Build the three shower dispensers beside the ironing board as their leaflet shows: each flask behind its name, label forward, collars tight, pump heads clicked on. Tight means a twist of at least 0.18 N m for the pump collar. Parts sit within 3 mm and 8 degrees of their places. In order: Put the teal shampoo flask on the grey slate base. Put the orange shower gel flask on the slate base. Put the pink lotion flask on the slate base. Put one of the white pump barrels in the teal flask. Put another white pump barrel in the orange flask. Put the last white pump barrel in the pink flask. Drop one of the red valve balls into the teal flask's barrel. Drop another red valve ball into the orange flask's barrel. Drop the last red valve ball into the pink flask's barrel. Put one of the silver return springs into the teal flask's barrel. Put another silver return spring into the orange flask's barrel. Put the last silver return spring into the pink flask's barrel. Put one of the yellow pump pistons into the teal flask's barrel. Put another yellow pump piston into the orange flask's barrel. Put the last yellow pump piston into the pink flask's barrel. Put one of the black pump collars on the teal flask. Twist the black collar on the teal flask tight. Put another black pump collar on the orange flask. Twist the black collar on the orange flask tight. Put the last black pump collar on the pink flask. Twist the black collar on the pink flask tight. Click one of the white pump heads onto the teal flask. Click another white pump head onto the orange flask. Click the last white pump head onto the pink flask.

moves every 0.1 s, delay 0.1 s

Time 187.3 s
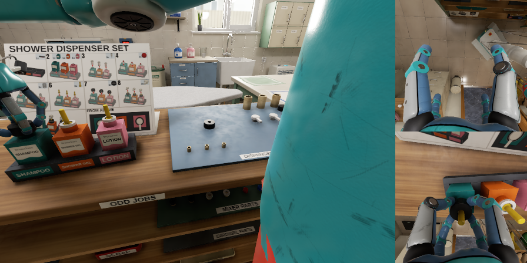C531 R406542322500600500586500449034t500476623i523500623m500523623r476500623e478485319 L387490213501600500553500585126t500573623i573500623m500427623r427500623e396460145 E442531

R501499500m502485494
Rm502485494
Rm502485494
R501499500500503500500m502485494
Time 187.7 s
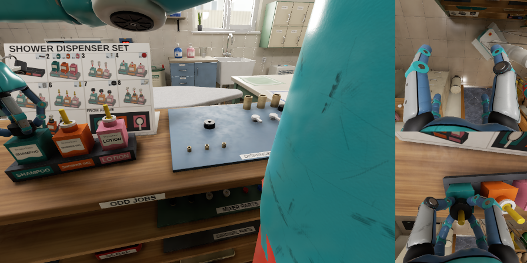C531 R406542322500600500586500449034t500476623i523500623m500523623r476500623e478485319 L387490213501600500553500585126t500573623i573500623m500427623r427500623e396460145 E442531

R501499500500520500500m502485494
R501500500500537500500m502485494
R501500499500545500500m502485494
R502500499500547500500m502485494
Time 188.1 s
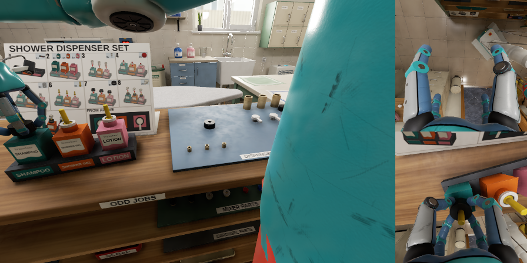C531 R405542322500600500562500421034t500476623i523500623m500523623r476500623e478485319 L387490213501600500553500585126t500573623i573500623m500427623r427500623e396460145 E442531

R501500499500547500500m502485494
R501500499500547500500m502485494
R501500499500547500500m502485494
R501500499500547500500m502485494
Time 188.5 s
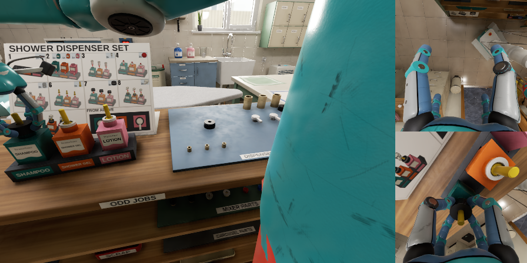C531 R405542322500600500496500400034t500476623i523500623m500523623r476500623e478487318 L387490213501600500553500585126t500573623i573500623m500427623r427500623e396460145 E442531

R501500499500547499500m502485494
R501500499500547499500m502485494
R501499499500547500500m502485494
R501500499500547500500m502485494
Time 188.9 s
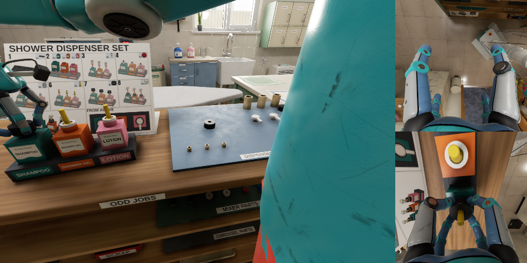C531 R405542322501600500432501426034t500476623i523500623m500523623r476500623e478487317 L387491213501600500553500585126t500573623i573500623m500427623r427500623e396460145 E442531

R501500499500547500500m502485494
R501499499500546500500m502485494
R501499499500546500500m502485494
R501500500500547500500m502485494
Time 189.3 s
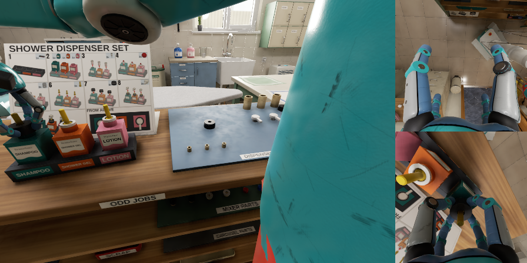C531 R405542322500600500401500486034t500476623i523500623m500523623r476500623e477488316 L387490213501600500553500585126t500573623i573500623m500427623r427500623e396460145 E442531

R501500500500547500500m502485494
R501500499501547500500m502485494
R501500499501547500500m502485494
R501499500500547500500m502485494
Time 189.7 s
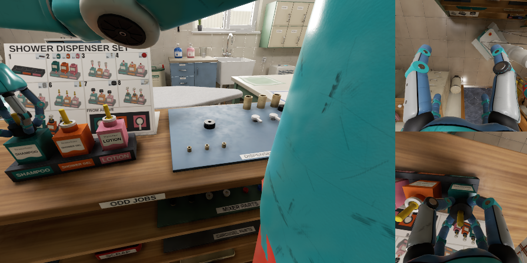C531 R405542322500600501416500554034t500476623i523500623m500523623r476500623e477490315 L387490213501600500553500585126t500573623i573500623m500427623r427500623e396460145 E442531

R501499500500547500500m502485494
R501500500500547500500m502485494
R501500500500547500500m502485494
R501499500500547500500m502485494
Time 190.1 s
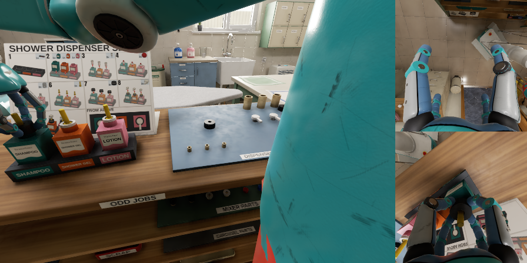C531 R405542323500600500470500596034t500476623i523500623m500523623r476500623e477491314 L387490213501600500553500585126t500573623i573500623m500427623r427500623e396460145 E442531

R501500499500547500500m502485494
R501500499501547500500m502485494
R502499500501547500500m502485494
R502500500500547500500m502485494
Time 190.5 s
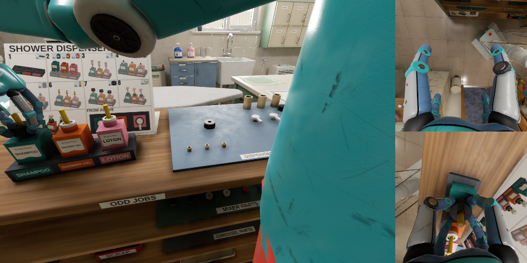C531 R405542323500600500547500588034t500476623i523500623m500523623r476500623e477492314 L387490213501600500553500585126t500573623i573500623m500427623r427500623e396460145 E442531

R501500500500547500500m502485494
R501499500500546499500m502485494
R502499499500541499500m502485494
R501499499500524500500m502485494
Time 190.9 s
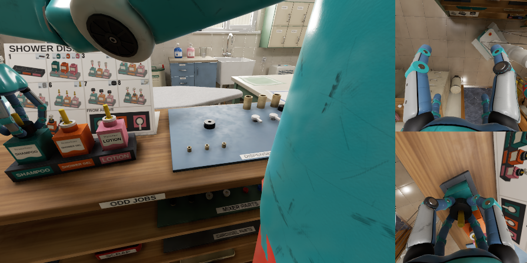C531 R405542323500600499589500546034t500476623i523500623m500523623r476500623e477493312 L387490213501600500553500585126t500573623i573500623m500427623r427500623e396460145 E442531

R501499500m502485494
Ri485500494m502485494
R501499500m502485494
Rt500507497i490500496m501490496r510500496
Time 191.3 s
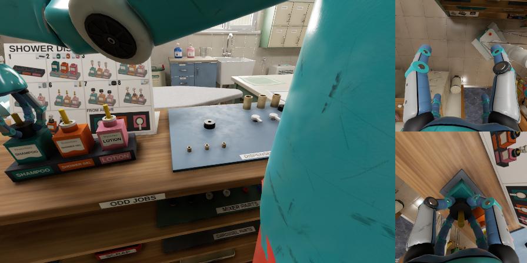C531 R405543322500600499594500534034t500476623i523500623m500523623r476500623e477494312 L387490213501600500553500585126t500573623i573500623m500427623r427500623e396460145 E442531

R501499500500498500500t500502499i497500499m500498499r503500499
R501499500500490500500t500499500i501500500m500501500r499500500
R501499500500471500500t500498500i502500500m500502500r498500500
R501499500500454500500t500497500i503500500m500503500r497500500
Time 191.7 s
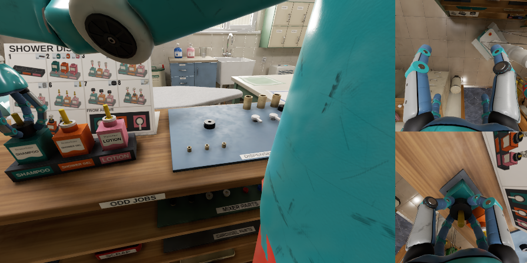C531 R405543323500600499585500552037t500474623i525500623m500525623r474500624e477493312 L387490213501600500553500585126t500573623i573500623m500427623r427500623e396460145 E442531

R501499499500448500500t500496500i504500500m500504500r496500500
R501498499500447500500r497500500
R500498499500446501500t500499500m500503500r497500500
R500499499500446501500
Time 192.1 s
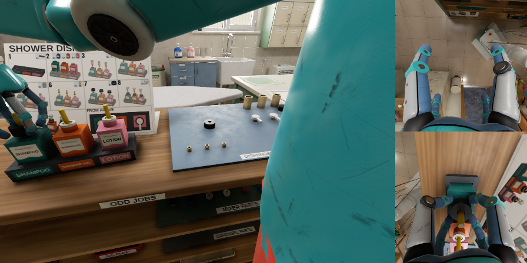C531 R405543323500600500523500597045t500471623i529500623m500529623r471500624e477492313 L387490213501600500553500585126t500573623i573500623m500427623r427500623e396460145 E442531

R501499499499447500500i501500500r499500500
R501498500500447500500
R501498500500447500500t500499500
R501498499500446500500e500494505
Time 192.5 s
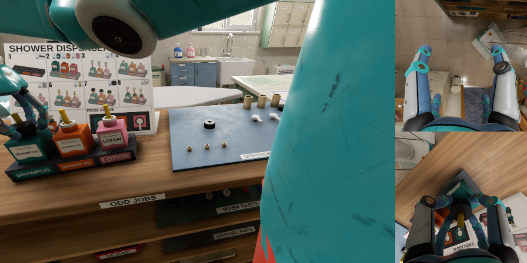C531 R405543323500600500447500585046t500471623i529500623m500530623r470500624e477492314 L387490213501600500553500585126t500573623i573500623m500427623r427500623e396460145 E442531

R501498500500447500500
R501498500500447500500
R501499499499447500500
R501499499499446500500
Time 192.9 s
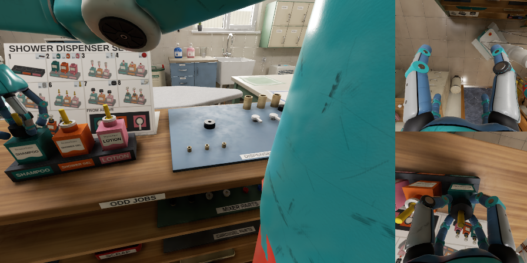C531 R405543322500600500402500521046t500470623i529500623m500530623r470500624e478490316 L387490213501600500553500585126t500573623i573500623m500427623r427500623e396460145 E442531

R501499500500446500500
R501498500500447500500
R501498499500447500500
R500498499500447501500
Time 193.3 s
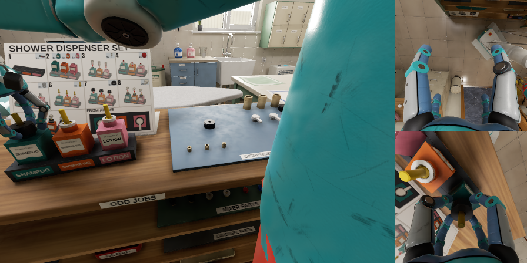C531 R406543322500600500417500444046t500470623i529500623m500530623r470500624e478489316 L387490213501600500553500585126t500573623i573500623m500427623r427500623e396460145 E442531

R500498500500446501500
R501498500500446500500
R501498499500447500500
R501499499500447500500
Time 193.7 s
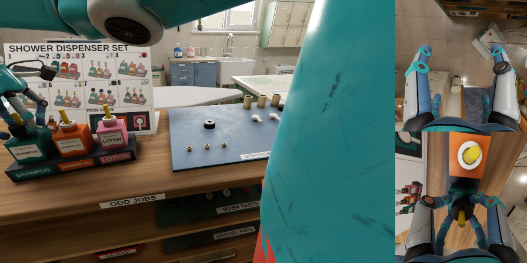C531 R405543323499600500492500400046t500470623i529500623m500530623r470500624e478489317 L387490213501600500553500585126t500573623i573500623m500427623r427500623e396460145 E442531

R501499499500446500500
R501499500500447500500
R501499500500447500500
R501498499500447500500
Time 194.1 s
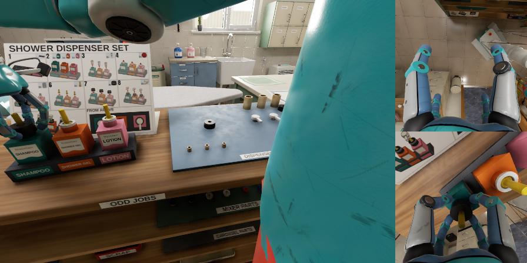C531 R405543323500600500558500418046t500470623i529500623m500530623r470500624e478488317 L387490213501600500553500585126t500573623i573500623m500427623r427500623e396460145 E442531

R501498499500447500500
R501498500500453500500
R501498500500473501500
R500498500500491501500
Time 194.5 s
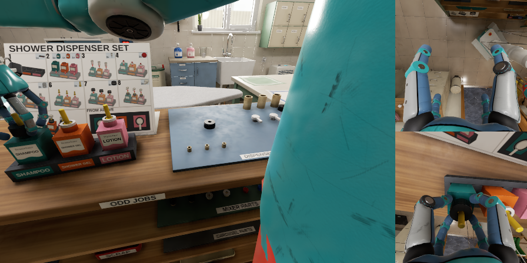C531 R405543323500600500595500468046t500470623i529500623m500530623r470500624e478487318 L387490213501600500553500585126t500573623i573500623m500427623r427500623e396460145 E442531

R501499500
hold
hold
R501499499500501500500t500505500i495500500m500495500r506500500
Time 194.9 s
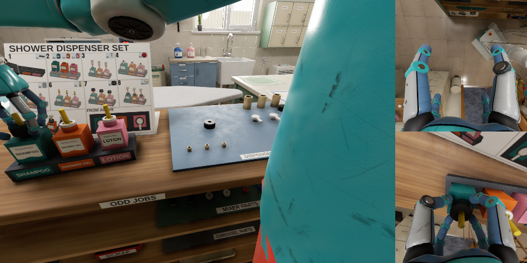C531 R405543323499600500595501469046t500470623i529500623m500530623r470500624e478487318 L387490213501600500553500585126t500573623i573500623m500427623r427500623e396460145 E442531

R501499499500503500500
R501498499500504500500t500505500i495500500m500494500r506500500
R501498500500506500500t500505500i495500500m500494500r506500499
R501499500500511500500t500505500i497500500m500494500r504500499
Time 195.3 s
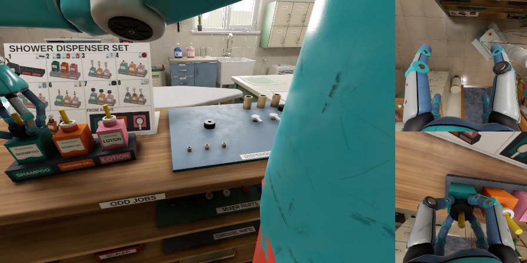C531 R405543322499600500593500463036t500475623i525500624m500525624r475500624e478488318 L387490213501600500553500585126t500573623i573500623m500427623r427500623e396460145 E442531

R501499500500526500500t500503499i495500498m500495498r506500498
R501500500500540500500t500506497i489500495m500489495r512500495
R501501499500545500500t500510495i484500493m500484492r517500492
R501500499500546500500i485500494r517500493
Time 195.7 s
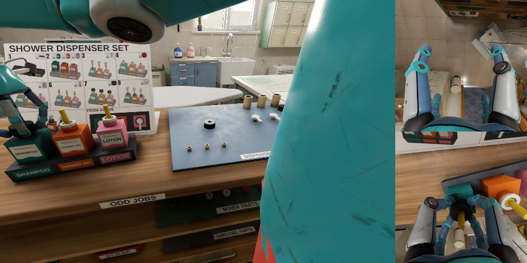C531 R405543323499600500563500423034t500476623i523500623m500524623r476500623e478489318 L387490213501600500553500585126t500573623i573500623m500427623r427500623e396460145 E442531

R501500500500547500500i486500494
R501500500500546500500r516500494
R501500500500546500500m500485494
R501500499500546500500
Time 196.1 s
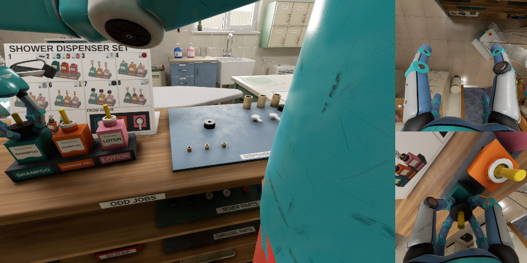C531 R405544323499600500499500400034t500476623i523500623m500523623r476500623e478490317 L387490213501600500553500585126t500573623i573500623m500427623r427500623e396460145 E442531

R501500500500546499500
R501500500500546499500
R501500500500546500500
R501500500500547500500
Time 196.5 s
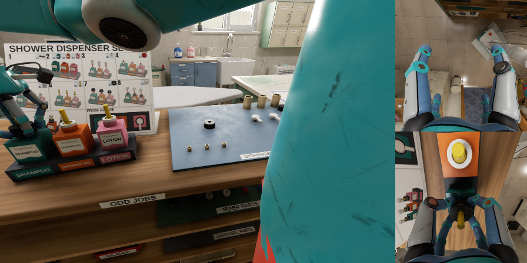C531 R405544323500600500436500423034t500476623i523500623m500523623r477500623e478491316 L387490213501600500553500585126t500573623i573500623m500427623r427500623e396460145 E442531

R501500500500546500500
R501500499501546500500
R501500499500546500500
R501500500500546500500
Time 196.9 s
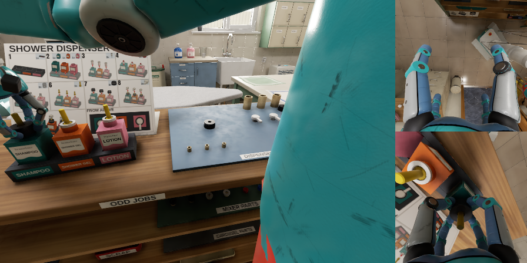C531 R405544322500600501402500482034t500476623i523500623m500523623r476500623e477492315 L387490213501600500553500585126t500573623i573500623m500427623r427500623e396460145 E442531

R501500500500546500500
R501500499500546500500
R501500500500546500500
R501500500500547499500
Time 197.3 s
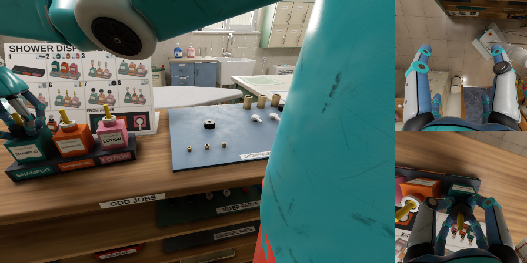C531 R405544323500600500417500556034t500476623i523500623m500523623r477500623e477493313 L387490213501600500553500585126t500573623i573500623m500427623r427500623e396460145 E442531

R502500499500547499500
R502500499500546500500
R501500500500546500500
R501500500500546500500
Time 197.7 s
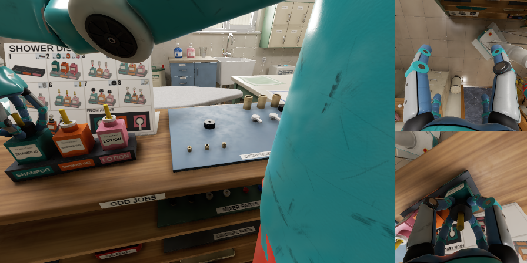C531 R405544322501600500464500593034t500476623i523500623m500523623r477500623e477493312 L387490213501600500553500585126t500573623i573500623m500427623r427500623e396460145 E442531

R501500499501546500500
R501500499500546500500
R501500500500546500500
R501500499500546500500
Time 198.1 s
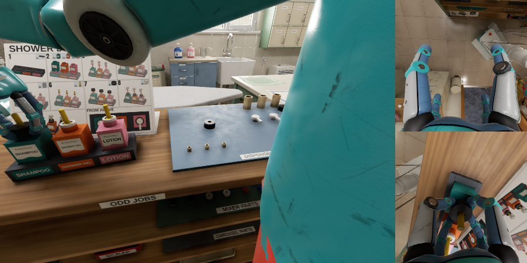C531 R405544323500600500539500592034t500476623i523500623m500523623r477500623e476494311 L387490213501600500553500585126t500573623i573500623m500427623r427500623e396460145 E442531

R501500499500546500500
R501500499500546500500
R501500499500546499500
R501499499500543499500
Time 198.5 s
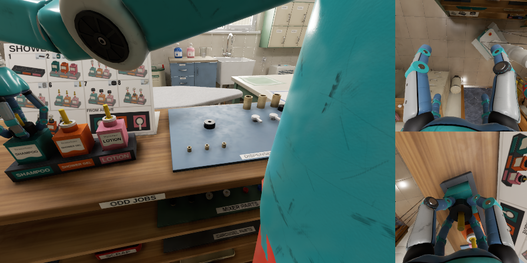C531 R405544323500600499588500547034t500476623i523500623m500523623r477500623e476495309 L387490213501600500553500585126t500573623i573500623m500427623r427500623e396460145 E442531

R501499499500527500500
R501499499500510500500
hold
hold
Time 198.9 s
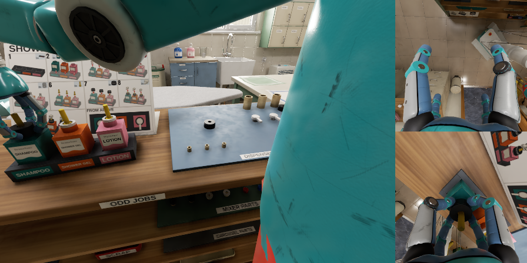C531 R405544322500600499595500532034t500476623i523500623m500523623r477500623e476495309 L387490213501600500553500585126t500573623i573500623m500427623r427500623e396460145 E442531

R501499500500498500500t500507497i489500496m500489495r512500495
R501499500500493500500t500502499i496500499m500496499r504500499
R501499500500477500500t500499500i501500500m500501500r499500500
R501499500500460501500t500498500i502500500m500502500r498500500
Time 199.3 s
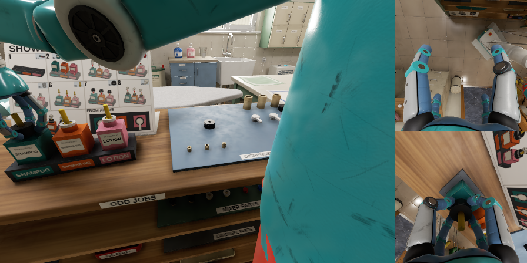C531 R405544322500600499589500546036t500475623i524500623m500524623r475500623e476495309 L387490213501600500553500585126t500573623i573500623m500427623r427500623e396460145 E442531

R501499500500452501500t500497500i503500500m500503500r497500500
R501499500500451500500t500497500i504500500m500503500r497500500
R501497499500450500500t500497500i503500500m500503500
R501497499500450500500t500499500m500503500r497500500
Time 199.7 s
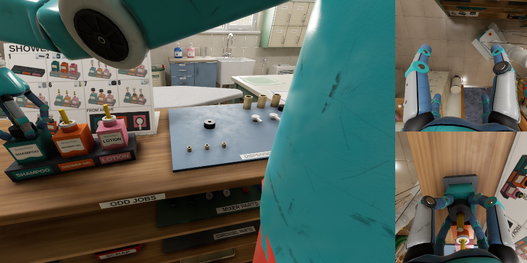C531 R405544323501600500535500594043t500472623i528500623m500528623r472500624e476495310 L387490213501600500553500585126t500573623i573500623m500427623r427500623e396460145 E442531

R501498499500451500500t500499500
R500498500499451501500i501500500
R500498500499450501500
R501498500500450500500
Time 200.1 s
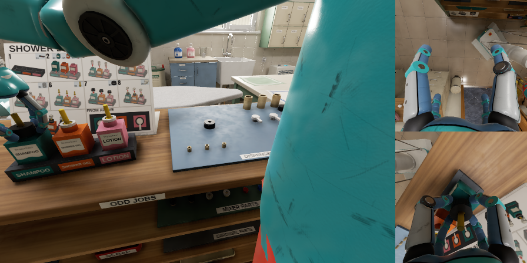C531 R405544323500600500463500593045t500471623i529500623m500530623r470500624e477494311 L387490213501600500553500585126t500573623i573500623m500427623r427500623e396460145 E442531

R501497499500451500500
R501498499500451500500
R501498499500450500500
R501498500500451500500
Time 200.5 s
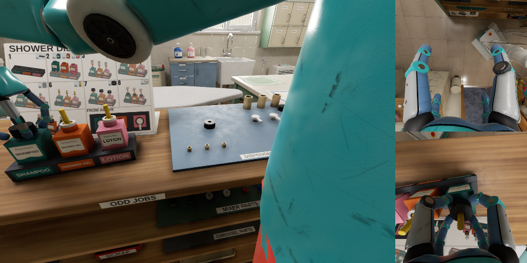C531 R405544322501600501410500544045t500471623i529500623m500530623r470500624e477493312 L387490213501600500553500585126t500573623i573500623m500427623r427500623e396460145 E442531

R501498500500451500500
R501498499500454500500e502496506
R501498499499471500500
R501498500499490500500
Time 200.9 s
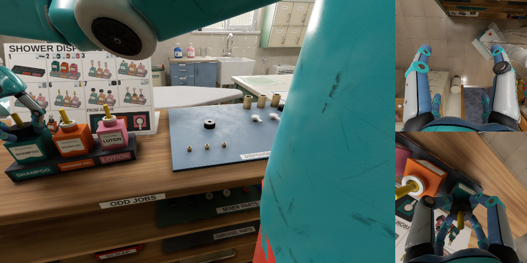C531 R405543322500600501401501484045t500471623i529500623m500530623r470500624e477492314 L387490213501600500553500585126t500573623i573500623m500427623r427500623e396460145 E442531

R501498499500498500500
R500498499
R501499500
R501499500500501500500t500503500i496500500m500496500r505500499
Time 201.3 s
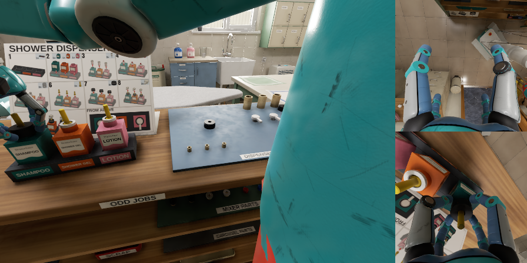C531 R405544322500600501402501482045t500471623i529500623m500530623r470500624e477492314 L387490213501600500553500585126t500573623i573500623m500427623r427500623e396460145 E442531

R501499500500502500500t500504500m500495500r506500499
R501498499500504500500t500504500i496500500m500495500r506500500
R501498499500506501500t500504500i495500500m500495500r505500500
R501498499500509500500t500504500m500495500r504500500
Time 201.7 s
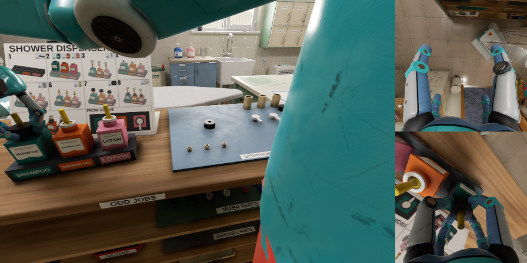C531 R405543322500600500401500488037t500475623i526500623m500525624r475500623e477492314 L387491213501600500553500585126t500573623i573500623m500427623r427500623e396460145 E442531

R501499500500524500500t500501500i499500499m500498499r502500499
R501500499500539500500t500504498i493500497m500492497r508500497
R501500499500545500500t500508497i487500495m500486494r513500495
R501500500500547500500t500510496i485500494m500484493r516500493
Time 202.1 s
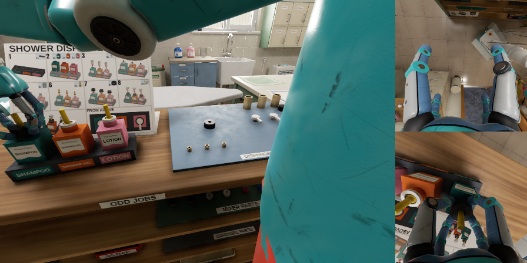C531 R405544322500600500407500536035t500476623i525500623m500524623r477500623e477493313 L387490213501600500553500585126t500573623i573500623m500427623r427500623e396460145 E442531

R501501500501547500500
R501501499501547500500r514500494
R501501500500547500500
R501501500500547500500
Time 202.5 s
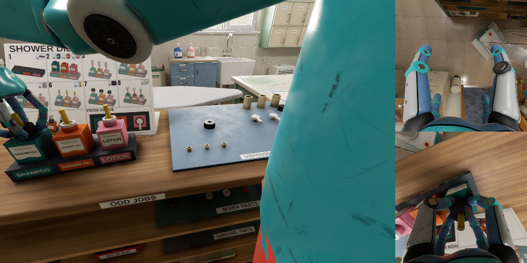C531 R405544322500600500452500588034t500477623i524500622m500524623r477500623e477494312 L387490213501600500553500585126t500573623i573500623m500427623r427500623e396460145 E442531

R501500500500548500500
R501500500500548500500
R501500500500547500500
R501500500500547500500
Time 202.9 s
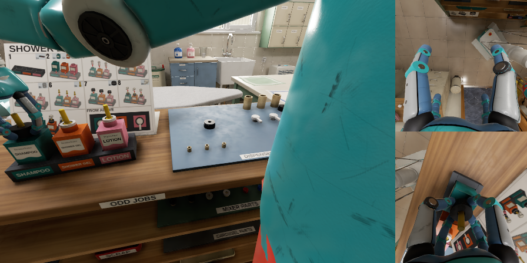C531 R405544322500600499521501598034t500477623i524500622m500524623r477500623e476495310 L387490213501600500553500585126t500573623i573500623m500427623r427500623e396460145 E442531

R501501500500547499500
R501500500500545499500
R501500500501540500500
R501500500501534500500
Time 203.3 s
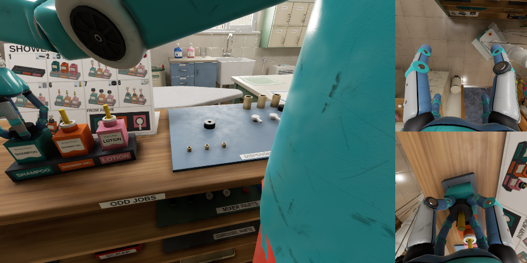C531 R405544322500600499576501565034t500477623i524500622m500524623r477500623e476495309 L387490213501600500553500585126t500573623i573500623m500427623r427500623e396460145 E442531

R502500500500529500500
R501500500500524500500
R501500500500514500500
hold
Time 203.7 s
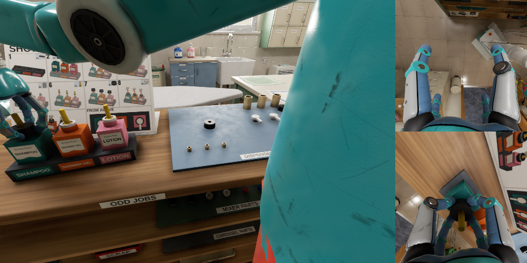C531 R405544322499600499593501537034t500476623i524500622m500523622r477500623e476496308 L387490213501600500553500585126t500573623i573500623m500427623r427500623e396460145 E442531

hold
hold
hold
hold
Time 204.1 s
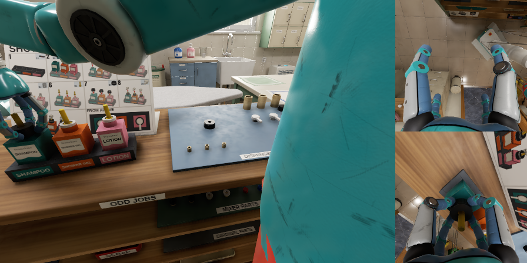C531 R405544322499600499593501537034t500476623i524500622m500523622r477500623e476497308 L387490213501600500553500585126t500573623i573500623m500427623r427500623e396460145 E442531

hold
Rm500486495
hold
R501499500500500500500t500507498i490500497m500490497r510500497
Rt500502499i497500499m500497499r503500499
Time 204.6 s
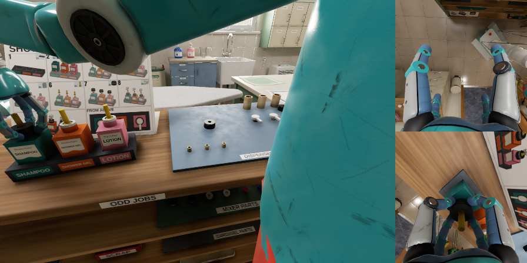C531 R405544322499600499593501538034t500476623i524500622m500523623r477500623e476496308 L387490213501600500553500585126t500573623i573500623m500427623r427500623e396460145 E442531

Rt500499500i501500500m500501500r499500500
Rt500498500i502500500m500502500r498500500
Rt500497500i503500500m500503500r497500500
Rt500496500i504500500m500505500r495500500
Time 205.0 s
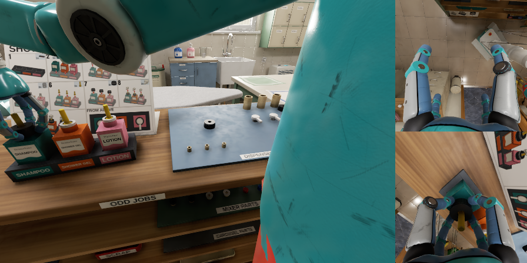C531 R405544322500600499593501538038t500474623i526500623m500525623r475500623e476497308 L387490213501600500553500585126t500573623i573500623m500427623r427500623e396460145 E442531

Rt500494500i505500500m500506500r493500500
Rm500505500
Ri503500500
Rm500502500
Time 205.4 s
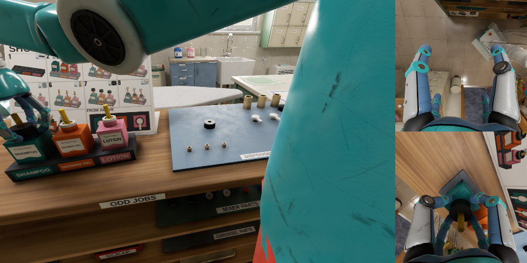C531 R405544322500600499593501537050t500468623i531500623m500531623r468500623e476497308 L387490213501600500553500585126t500573623i573500623m500427623r427500623e396460145 E442531

R500495499
R501483499500501500500
R502469500
R504455502
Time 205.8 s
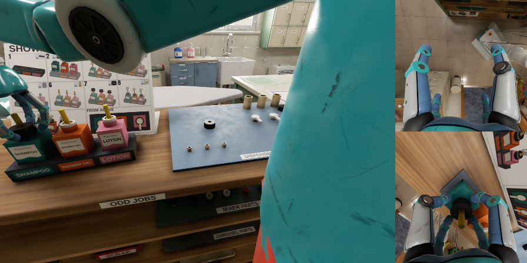C531 R405540322500600499593501537051t500467623i532500623m500532623r468500623e476495309 L387490213501600500553500585126t500573623i573500623m500427623r427500623e396460145 E442531

R509449504500497500500
R520462509500490500500e510501521
R529480513500483500500e525507540
R536492516500478500500e533505550
